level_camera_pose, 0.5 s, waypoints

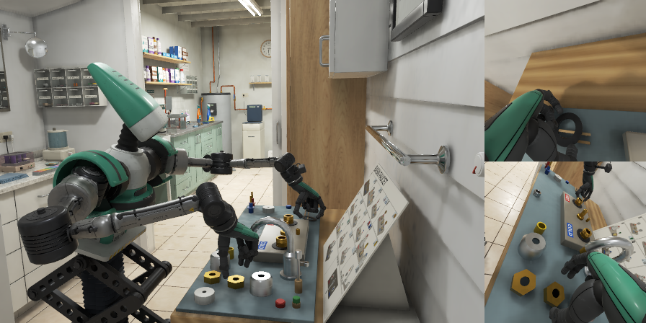R -27 415 903, -1 100 0, 57 0 82, 58, tips 15 10 124, 23 83 125, 6 84 125, -10 40 66, -22 39 60. L 232 453 1381, -9 96 -26, -93 -18 -32, 36, tips 15 -12 113, 15 -82 113, 6 -43 74, -10 -40 66, -22 -39 59. Base. Camera 470, 0 17 99, 100 2 0
R493604476499600500557500582058t500500500i500500500m500500500r500500500l500500500 L558613595491596474407482468036t500500500i500500500m500500500r500500500l500500500 B500500500

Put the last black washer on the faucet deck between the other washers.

R493604476499600500557500582059t500499500i500501500m500500501r500500499 L557611594491596474407482468017t500493498i501507496m500500497r500499498l501500498
